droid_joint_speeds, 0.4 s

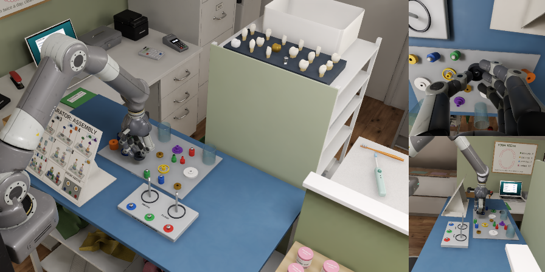R joints 8 41 2 99 -14 47 -100, 624 -67 93, 0 0 -100, 13 99 0, 21, tips 0 -21 175, 30 13 177, 0 23 180, -30 13 177. Torso joints 870. Base. Camera -502 -842 1274, 71 31 -63, 44 -90 4

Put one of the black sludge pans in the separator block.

[0.30, -0.41, 0.02, 0.34, 0.04, 0.07, -0.33, 0.96, 0.000, 0.000, 0.000, 0.000, 0.000, 0.000, 0.000, 0.000, 0.000, 0.000, 0.000, 0.000, 0.003, 0.000, 0.000, 0.000]
